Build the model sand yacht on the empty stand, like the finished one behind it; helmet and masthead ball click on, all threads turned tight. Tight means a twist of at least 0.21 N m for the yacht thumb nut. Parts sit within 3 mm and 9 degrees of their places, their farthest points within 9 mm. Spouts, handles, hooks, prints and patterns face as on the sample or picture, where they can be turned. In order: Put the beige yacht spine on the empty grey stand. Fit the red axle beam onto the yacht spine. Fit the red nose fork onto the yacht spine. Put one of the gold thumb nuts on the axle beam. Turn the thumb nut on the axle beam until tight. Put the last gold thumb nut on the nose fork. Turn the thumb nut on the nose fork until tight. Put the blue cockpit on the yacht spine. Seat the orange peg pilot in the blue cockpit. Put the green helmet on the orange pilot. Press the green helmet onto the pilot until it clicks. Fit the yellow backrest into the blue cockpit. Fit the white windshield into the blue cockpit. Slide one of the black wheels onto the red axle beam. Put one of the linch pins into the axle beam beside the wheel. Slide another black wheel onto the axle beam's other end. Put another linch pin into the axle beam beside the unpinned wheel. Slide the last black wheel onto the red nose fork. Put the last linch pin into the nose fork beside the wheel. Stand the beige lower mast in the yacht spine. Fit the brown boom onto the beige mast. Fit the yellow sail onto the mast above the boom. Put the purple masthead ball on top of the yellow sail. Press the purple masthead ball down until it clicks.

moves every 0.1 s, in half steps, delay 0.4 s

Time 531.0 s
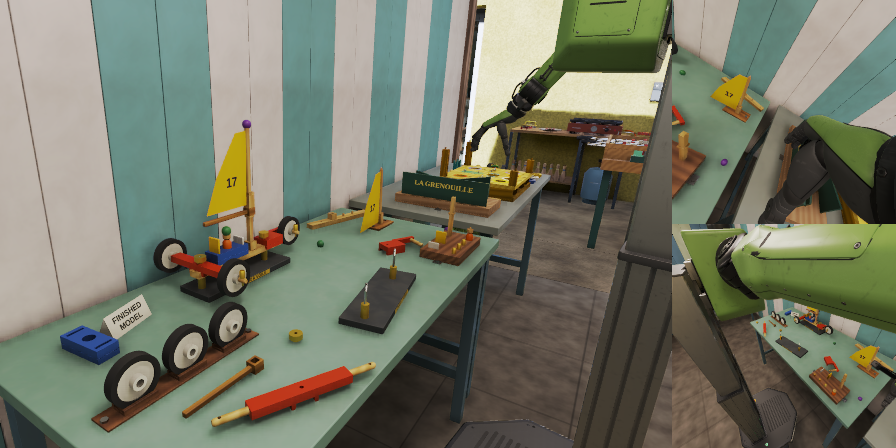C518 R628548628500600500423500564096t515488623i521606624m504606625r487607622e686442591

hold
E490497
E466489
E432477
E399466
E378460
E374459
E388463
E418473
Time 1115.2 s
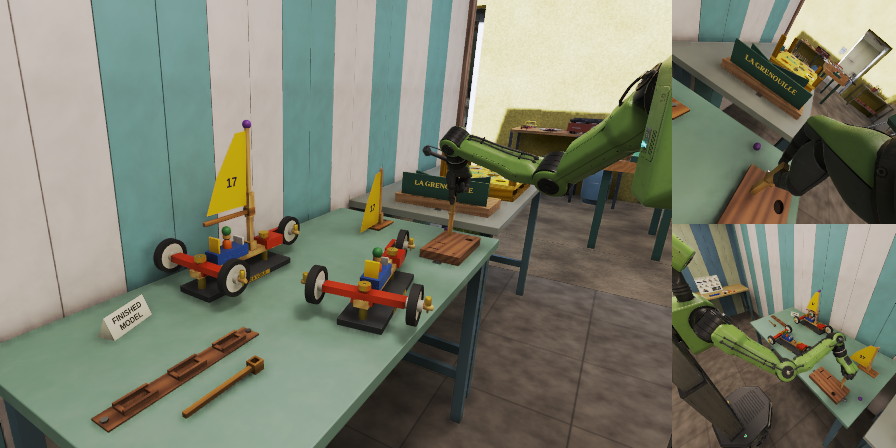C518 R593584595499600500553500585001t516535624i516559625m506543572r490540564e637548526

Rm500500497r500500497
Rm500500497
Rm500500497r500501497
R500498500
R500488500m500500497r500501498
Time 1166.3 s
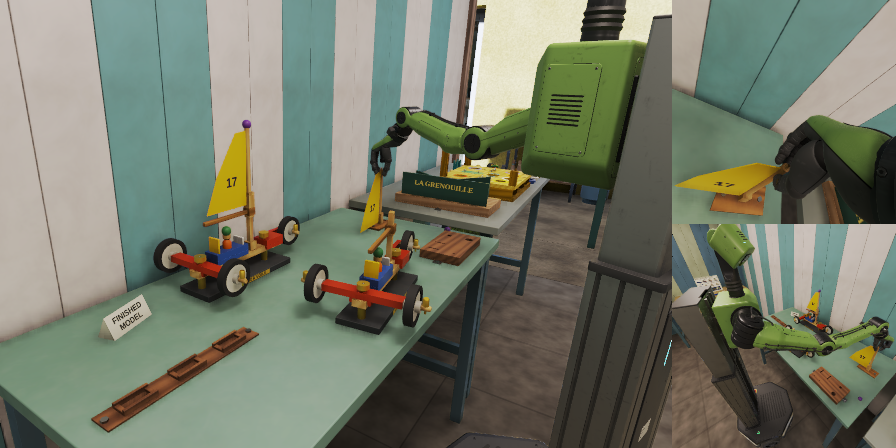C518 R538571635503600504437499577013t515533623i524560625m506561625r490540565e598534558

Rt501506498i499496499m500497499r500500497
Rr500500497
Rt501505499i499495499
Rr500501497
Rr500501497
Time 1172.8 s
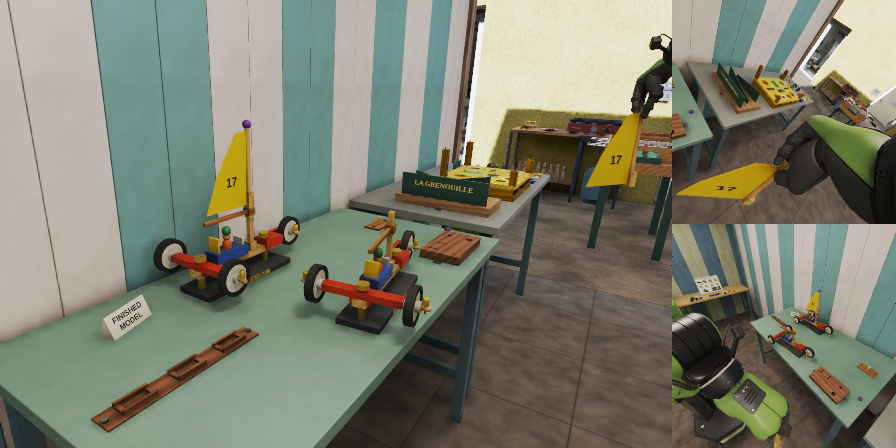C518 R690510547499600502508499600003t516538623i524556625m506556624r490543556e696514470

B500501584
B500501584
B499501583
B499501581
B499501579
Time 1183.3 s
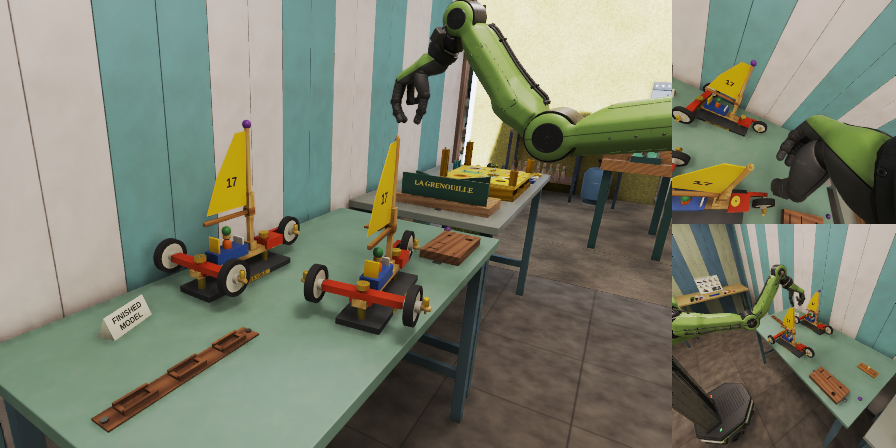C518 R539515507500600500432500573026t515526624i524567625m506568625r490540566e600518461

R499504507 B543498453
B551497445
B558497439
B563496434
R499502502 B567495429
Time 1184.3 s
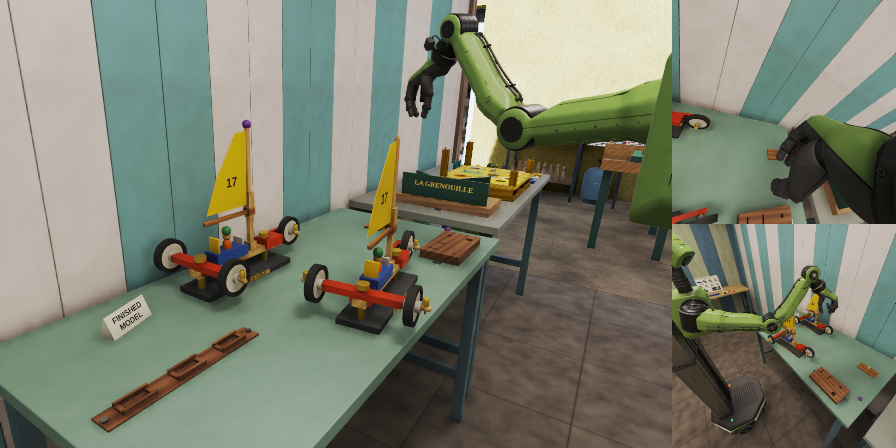C518 R554515558500600500457500590026t515526624i524567625m506568625r490540566e599518497

B558496440
B552497448
B545497456
R498498496 B536498463
B526499474
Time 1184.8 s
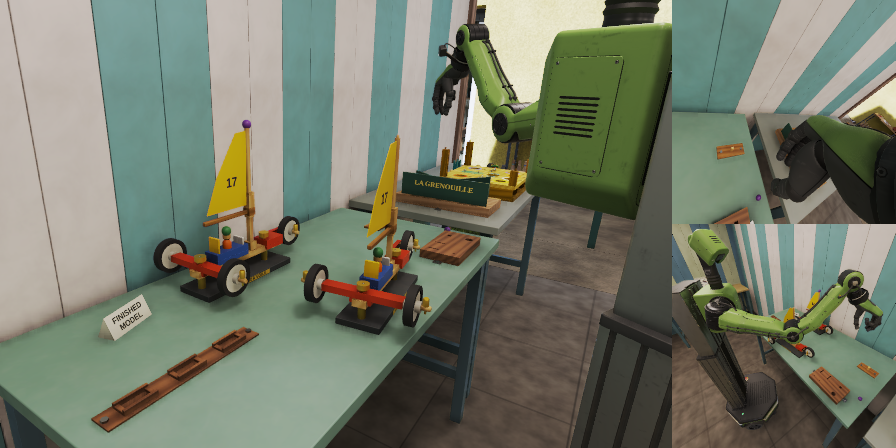C518 R578515596500600500480500598026t515526624i524567625m506568625r490540566e608518528

B516499486
R496496494 B506499494
R496498496
hold
hold
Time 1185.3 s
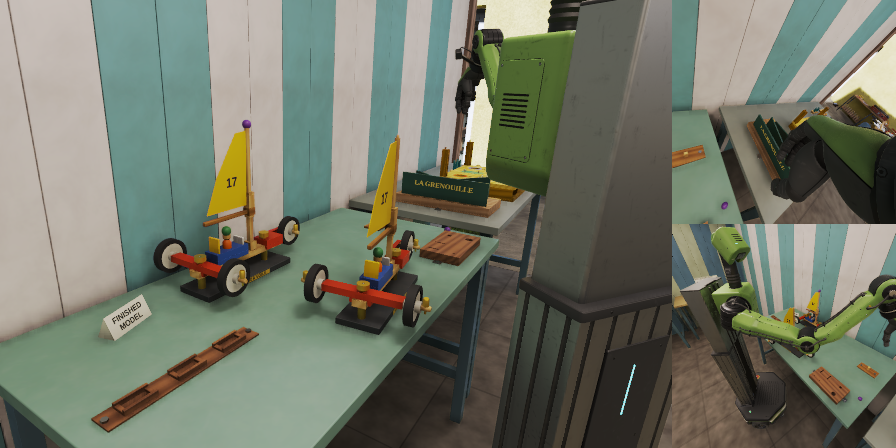C518 R601515621500600500498500600026t515526624i524567625m506568625r490540566e616518546

hold
hold
hold
R500498498500500500500
hold
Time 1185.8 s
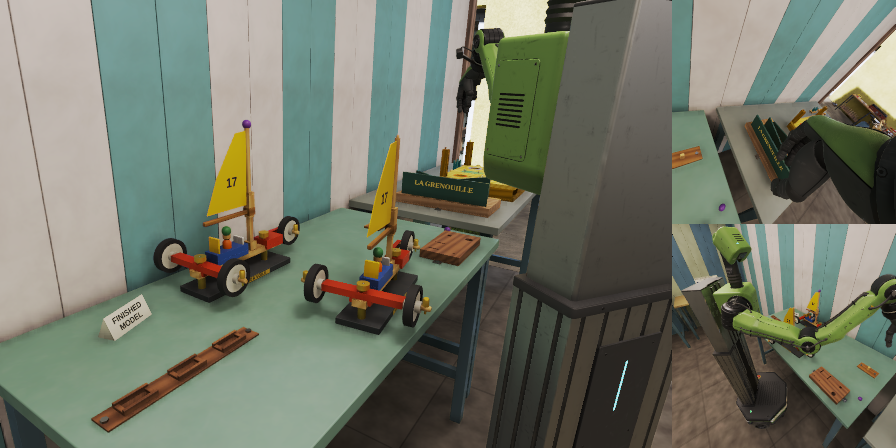C518 R601515621500600500498500600026t515526624i524567625m506568625r490540566e616518547

hold
R500502502t500499500i500501500m500501500 B500500500
R496516504t500494500i500506500m500506500
R494534510
R492558516
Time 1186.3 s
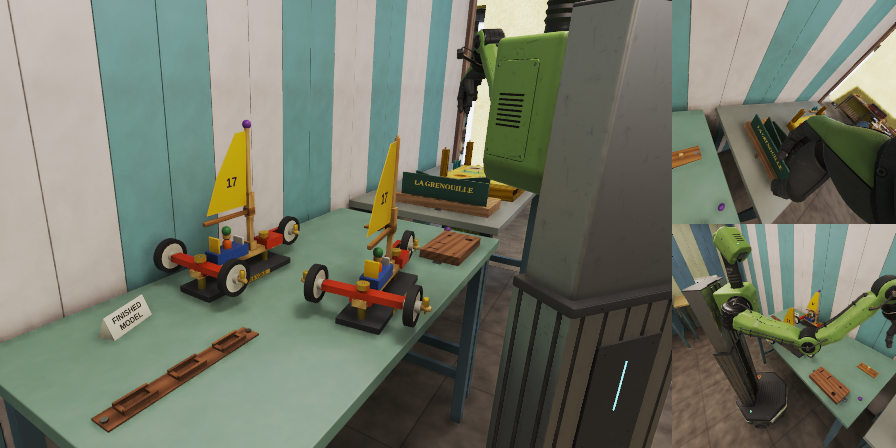C518 R602515621500600500498500600026t515526624i524567625m506568625r490540566e616518547

R490574518500500498500
R490590518
R492598518
R492602514
R494602510
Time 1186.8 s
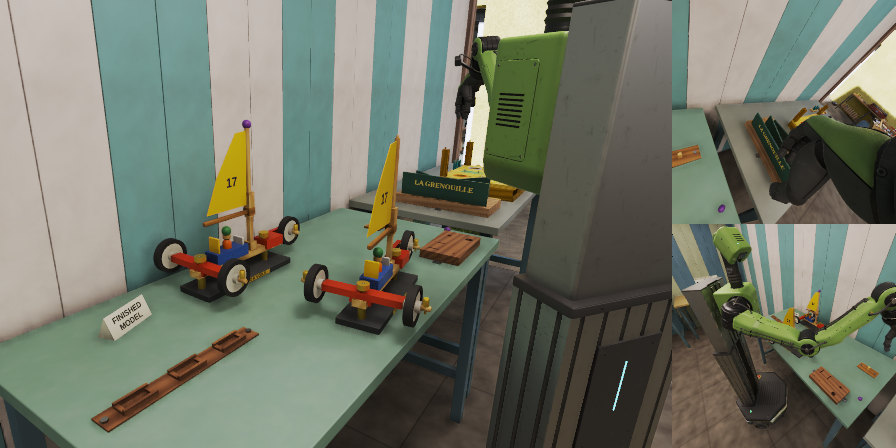C518 R601520623500600500499500600037t515521624i524573625m506573626r490540566e616521546

R494604506
R496604504
R496602500
R498604496
R498604490500498500500
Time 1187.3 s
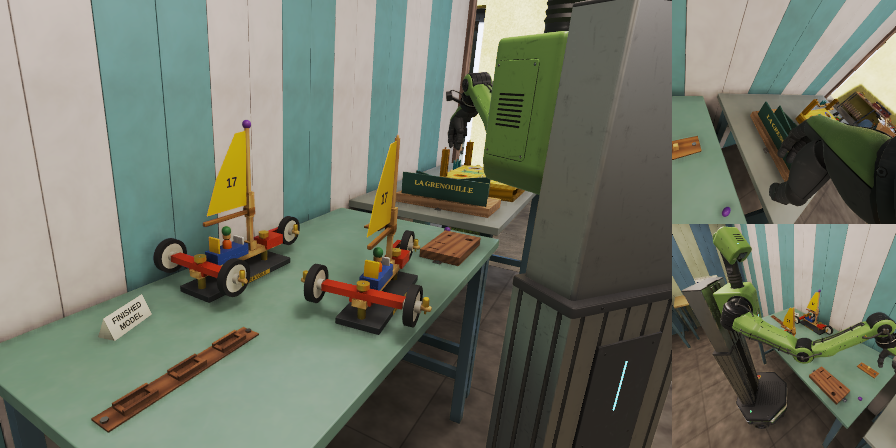C518 R599547627501600500498500600038t515520624i524573625m506574626r490540566e617534541

R500602488
R500602484
R500600484
R500590482
R500576484500498500500
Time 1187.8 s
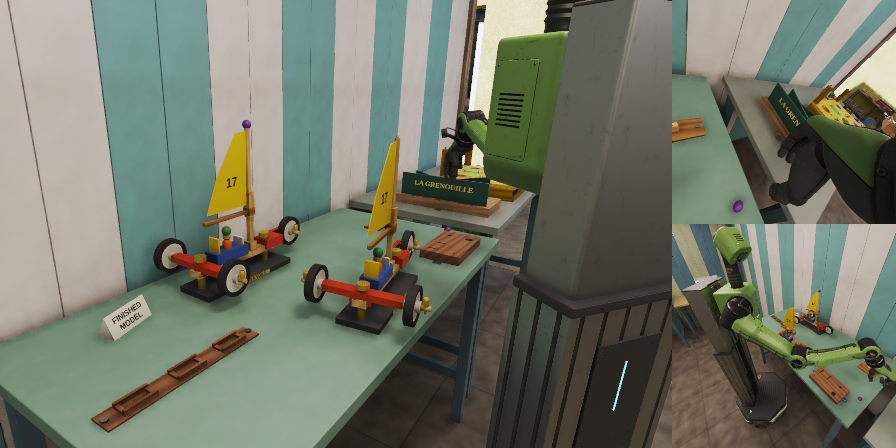C518 R598575627501600500498500600038t515520624i524573625m506574626r490540566e618546534

R500556488
R498540494
R498520498
hold
R500500500502500500500
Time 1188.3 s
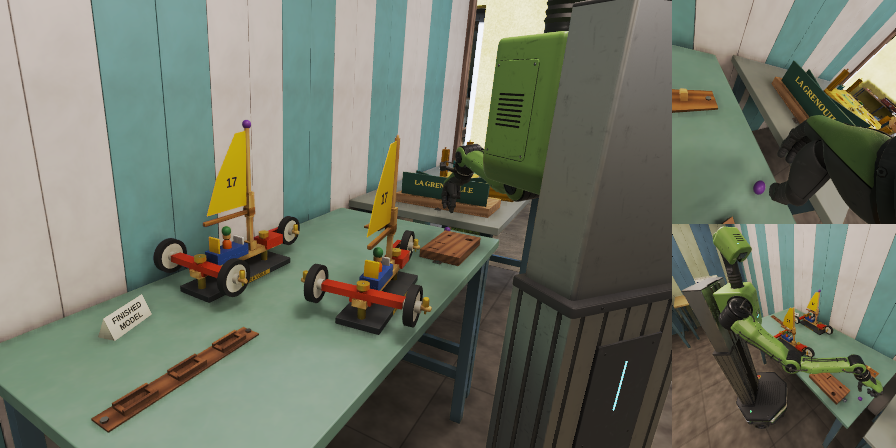C518 R598599623500600500497500600038t515520624i524573625m506574626r490540566e619554528

hold
hold
R500498500
hold
R500508498
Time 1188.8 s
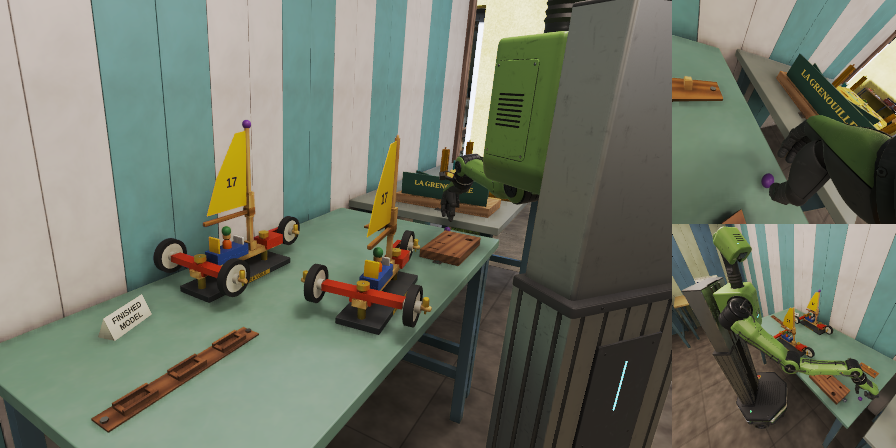C518 R598605622500600500496500600038t515520624i524573625m506574626r490540566e619556527

R502522498
R500538498498500500500
R500546500498498500500
R500544500500498500500
R500534498
R498518498
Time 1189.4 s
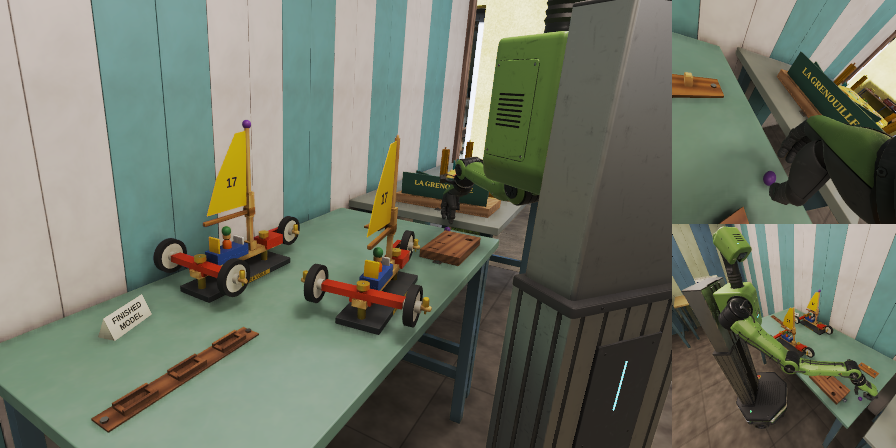C518 R598608622500600500496500600038t515520624i524573625m506574626r490540566e619556526

R498506500
R500502500
hold
hold
R500500502t500505500i500495500m500494500
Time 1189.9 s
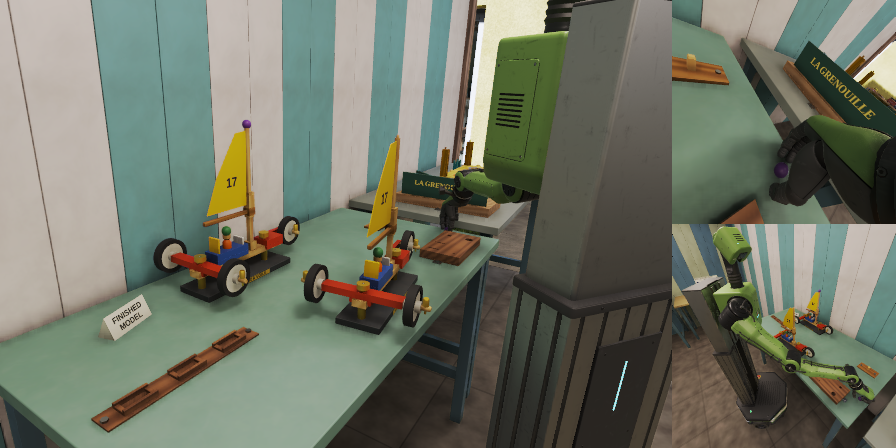C518 R598617622500600500495500600038t515520624i524573625m506574626r490540566e618555527

Rt500509500i500491500m500490500
Rt500502500i500499500m500499500
Rt500507499i500497499m500497499r500500498
Rt500503500i500495500m500495500r499500500
Ri500496500m500495500r500500501
Rt500502500i500496500m500496500r500500501
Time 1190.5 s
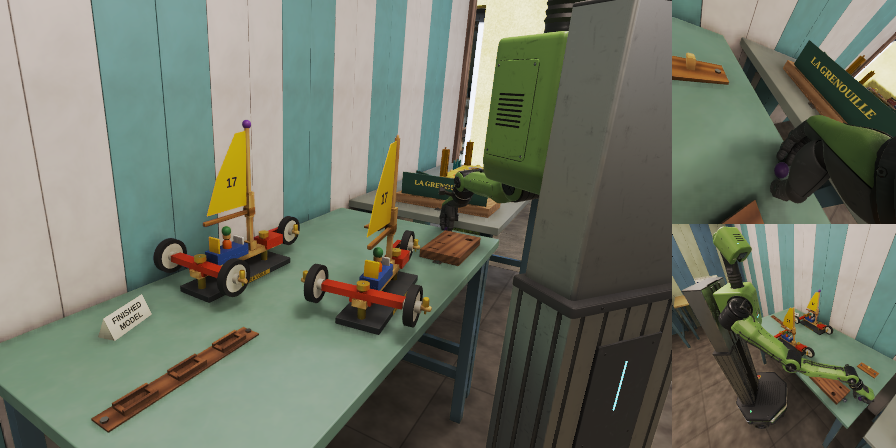C518 R598617622500600500495500600029t515525624i524569625m506568626r490540566e618554528

Rt499500500i500499500
Rt500504499i500497500m500497499r500500499
Rt501508498i499496499m500495498r500500497
Rt501505499i499498499m500497499
Rr500500497
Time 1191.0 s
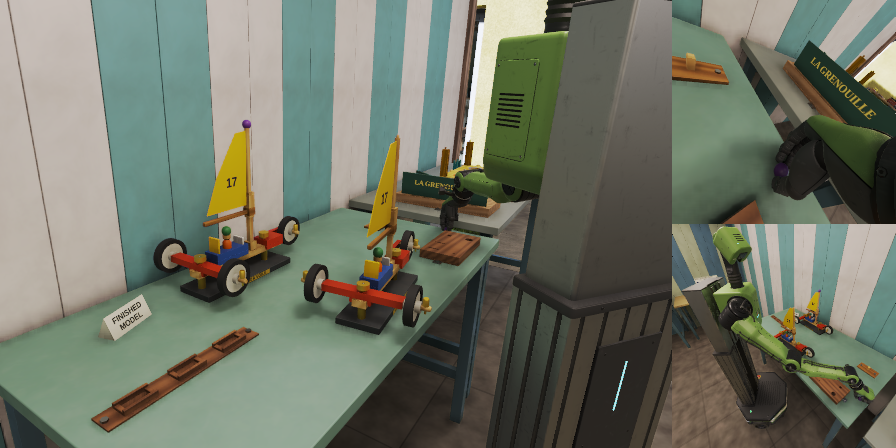C518 R598617622500600500495500600019t515529624i524564625m506563625r490540566e618554528

Rt500505499i500498500m500497499r500500497
Rt500506499
Rm499496499r500500497
Rt500507499i500496499m499495499r500501497
R500498500t500507498
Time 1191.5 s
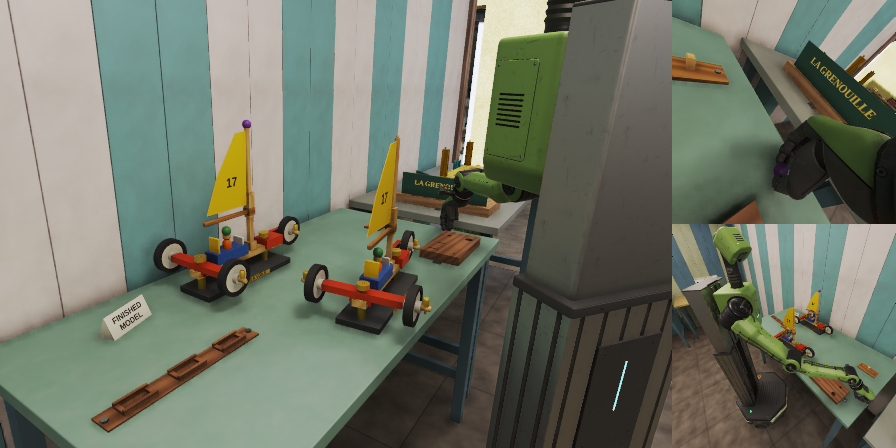C518 R598617622500600500495500600016t515531624i523562625m507562625r490540563e618554528

R500492500r500501498
R498482500t500506499i499497499m500497499r500501498
R490464502t499504499i499498499r500501499
R478450504498498500500m500498499r500500501
R460434505498494502500t500504499r500500502
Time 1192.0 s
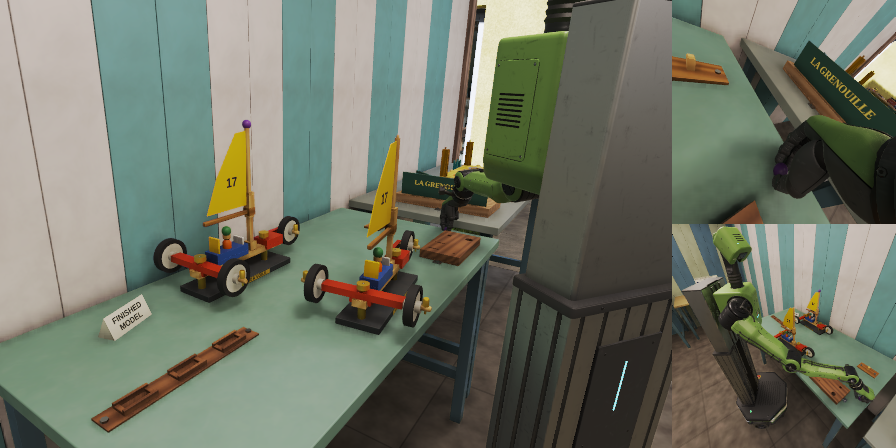C518 R598617622500600500495500600015t515531624i524561625m506561625r490541558e618554528

R446420505498492502500t500503499i500499500r500499503
R436412503498490502500
R432410499498488502500t500504499r500499502
R430410495498486502500r500500501
R430410493498486502500t500505499i499498499
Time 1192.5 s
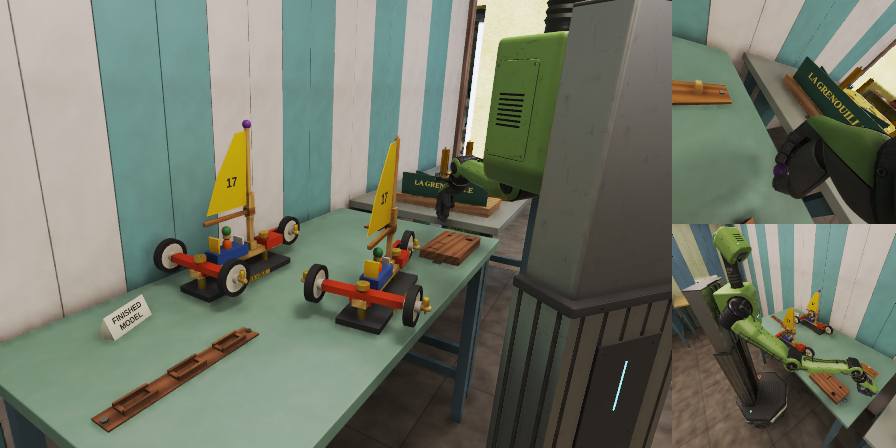C518 R594606623499600499493501600015t515531624i524561625m506561625r490542558e616554528

R430410489498486502500
R430408485498484502500r500500499
R434408481498484502500t500505499
R436410479500484502500t500506499i500497500m500497499
R442418477500484500500r500501499
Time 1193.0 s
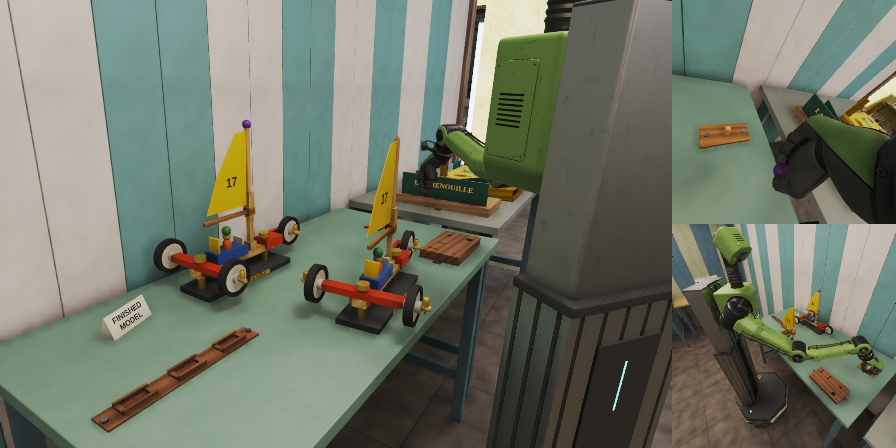C518 R574580622497600497481503598015t515531624i524561625m506561625r490541561e607547532

R450428477500486500500r500501498
R462444481500488500500t500504499i500498499r500501499
R474462485500492500500t500503499m501498499r500500501
R486480492t500502499i500499499r500499502
Rm500499500r500499502
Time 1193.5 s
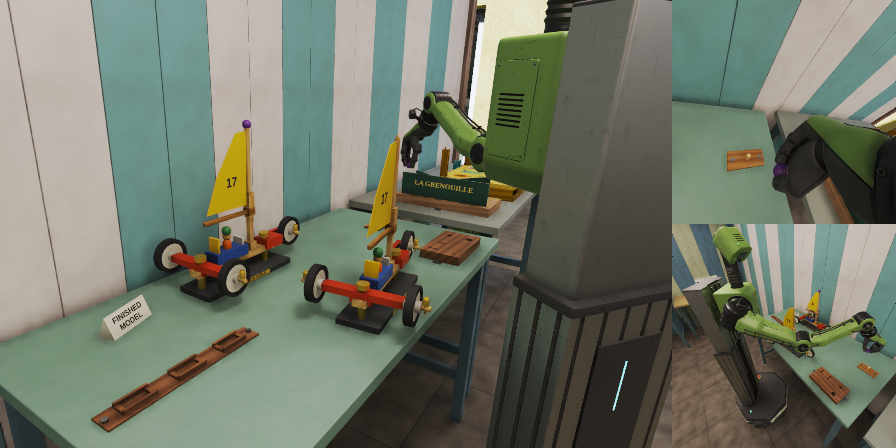C518 R560559617497600496468503595015t515531624i524561625m506561625r490541560e597538534

Ri499500500r500499502
Rt500505499i499499500m500498499
Rt501507499i499497500m500496499
Rr500501498 B494500503
Rm500497499 B483500507
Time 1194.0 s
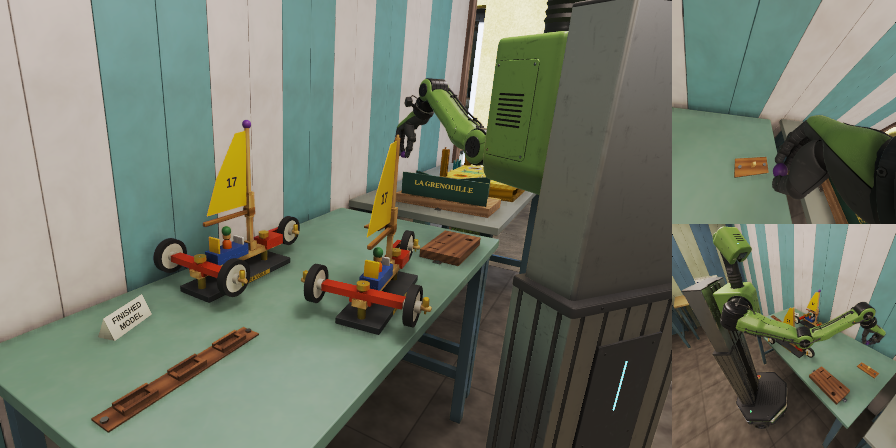C518 R554550614497600496462503593016t514530624i524561625m506561626r490541561e594534535

Rt500504499i500498499 B470500513
R502492492t500503499i500499499m500498499 B459499517
Rt500502499r500499501 B450499522
R500496496m500499499r500499502 B443499524
Rt500502499r500499503 B437499526
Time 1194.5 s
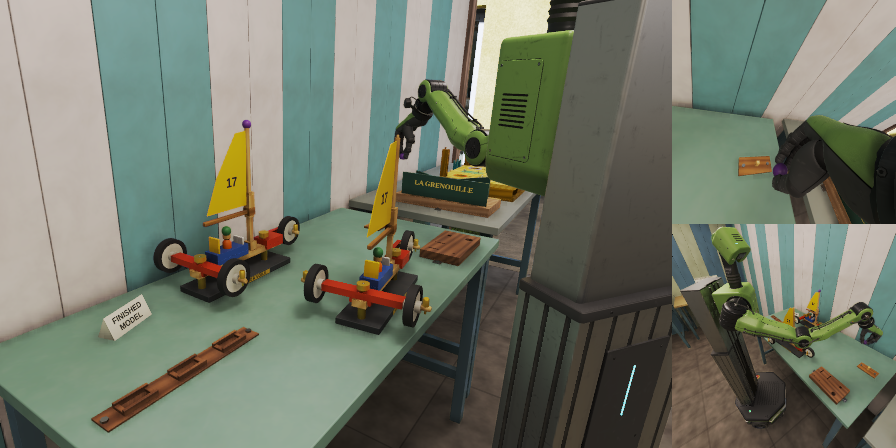C518 R553551610497600495461503592015t515531625i523561626m506561626r490542560e594534532

R500500500 B433498529
Rt500506499i500498500m500498499r500500501 B433498530
Rt501510498i499497500m500496499r500501498 B435498528
Rt501511497i499496499m500495498r500500497 B438499525
Rt501508498r500500497 B445499523
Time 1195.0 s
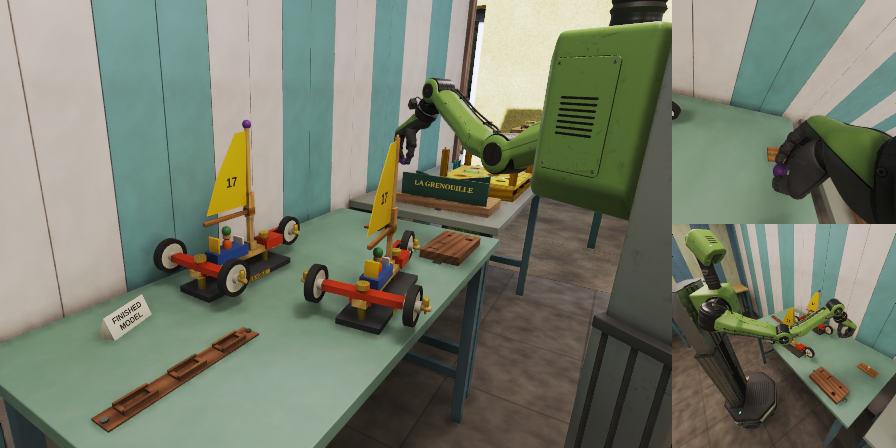C518 R549551583497600495454503589016t515530624i524561625m506561625r490541561e596534507

Rt500505499i500497499m499496499r500501497 B454499521
Rt500504499i500498499m499497499 B463499517
R497504503t500503499m500498499r500501500 B474500511
Rt500503499i500499499r500500502 B487500505
Rt500502499i500499500m500499499r500499503
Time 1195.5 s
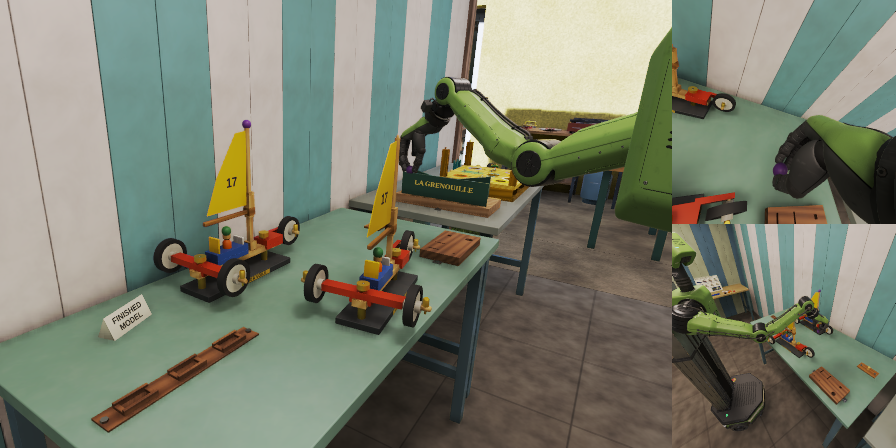C518 R549550544497600495445502583014t515532624i524561625m507561625r490541559e602534477

Rt500504499m500499500r500499503
Rt501507498i499497499m500497499r500499501
Rt501509498i499496499m500496499r500501498
Rt501508498
Rr500501497
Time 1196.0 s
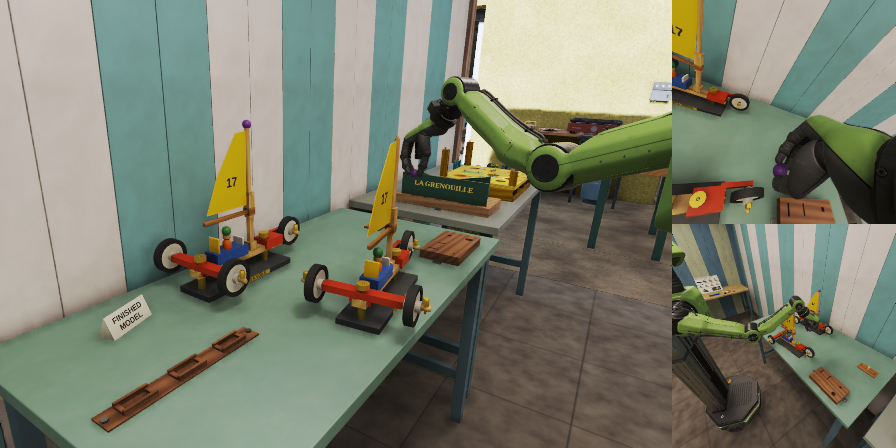C518 R549550534498600495442502582016t515531624i524562625m506561625r490541560e605534466

Rt501506498
Rt500505499i499497500
Ri499498499m500497499
Rt500504499r500500501
R499496498t500504499i500499499m500498499
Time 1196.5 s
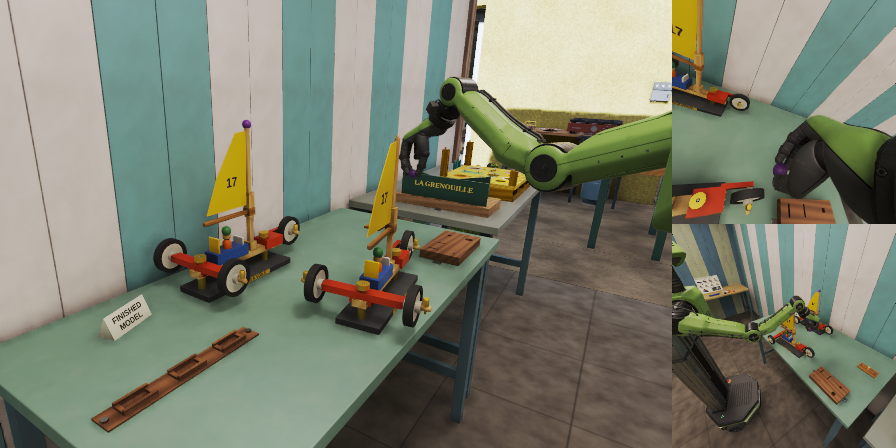C518 R548550534498600495442503582014t515532624i524561625m506561626r490542558e605534466

R492488492500496500500t500503499i500499500m500499499r500499502
R484474483500494500500t500504499m500498499r500499502
R474458473500490500500t500505499i500498500
R470444464502488500500t501506499i500497499m500497499r500501500
R466436454502484500500r500501499
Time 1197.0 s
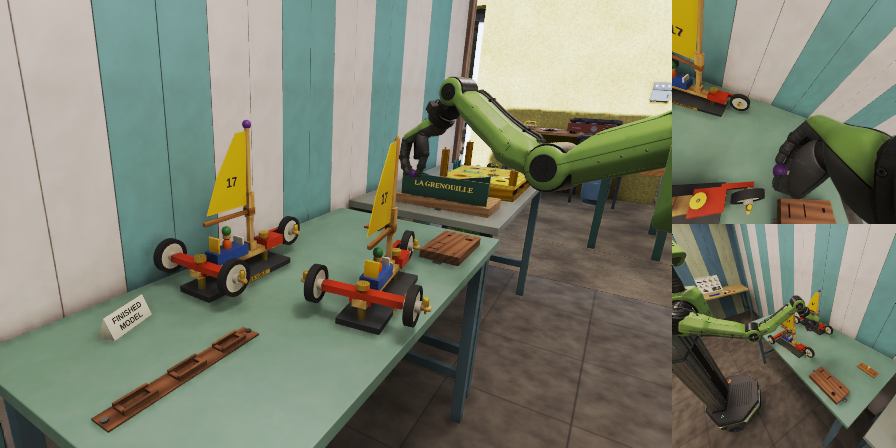C518 R548550534498600495442503581015t515531624i523561625m507561625r490542559e605534466

R464432446502482500500
R466428440500480498500t500504499i499498500
R469430436502480499500t500503499i499499500m500498499r500499501
R472432433502480499500
R476440432502478499500t500502500m500499500r500499502
